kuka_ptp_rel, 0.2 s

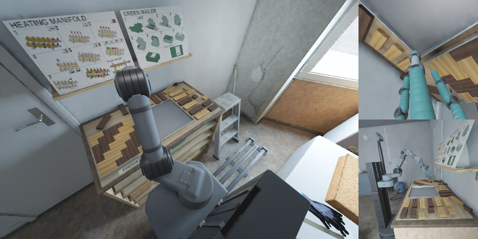R joints -29 46 24 104 7 31 55, 671 -35 129, 46 -2 -89, -89 3 -46, 63. Torso joints 728. Base. Camera 2 120 710, 52 -41 -75, -62 -79 0

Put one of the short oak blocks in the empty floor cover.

PTP_REL {A1 0.02, A2 -0.06, A3 0.00, A4 0.09, A5 0.04, A6 -0.11, A7 0.04}
SET_torso({t1 -18.1})
